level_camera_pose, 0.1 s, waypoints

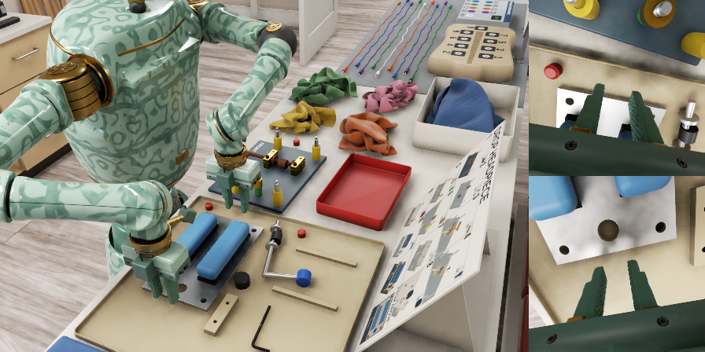R -225 696 632, 0 100 -1, 90 0 -43, 27. L -102 695 888, 0 100 2, 90 1 -43, 30. Base. Camera 737, -3 57 82, 100 6 0
R444674408500600499590500457027 L474674472500600502590501457030 B500500500

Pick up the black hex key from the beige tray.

R449667408500600499569499427022 L474659472501600502590500456030
